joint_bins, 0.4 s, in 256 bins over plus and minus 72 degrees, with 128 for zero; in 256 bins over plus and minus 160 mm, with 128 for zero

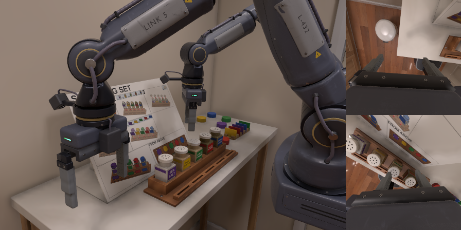R joints -30 52 11 83 -28 61 18, 450 82 147, 0 0 -100, 61 -79 0, 66. L joints 8 28 -42 87 4 57 -46, 398 515 158, 0 0 -100, 0 -100 0, 110. Torso joints 579. Base. Camera 59 808 427, 51 -81 -29, -84 -54 3

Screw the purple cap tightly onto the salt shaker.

151 115 132 145 120 121 87 154 128 128 128 128 128 128 128 255 128 128 128 128
